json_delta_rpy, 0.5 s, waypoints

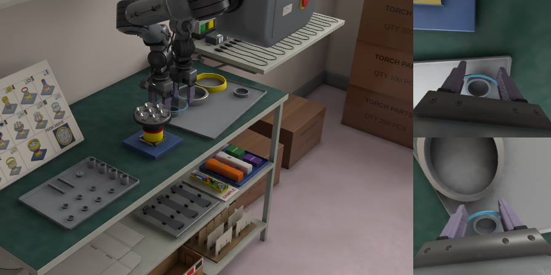R 410 -171 50, 0 -1 -100, -100 2 0, 61. L 421 -43 50, 0 1 -100, 99 -17 0, 60. Base. Camera -791 1467 1125, 47 -71 -53, -82 -57 4

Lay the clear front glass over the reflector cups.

{"right": {"position": {"x": -17.9, "y": 55.7, "z": 103.0}, "rotation": {"roll": 0.6, "pitch": 0.0, "yaw": 0.0}, "grip": 0.63}, "left": {"position": {"x": -20.9, "y": 48.4, "z": 103.3}, "rotation": {"roll": -0.6, "pitch": 0.1, "yaw": 0.0}, "grip": 0.63}, "base": {"forward": 0.1, "left": 0.0, "turn_left": 0.0}}
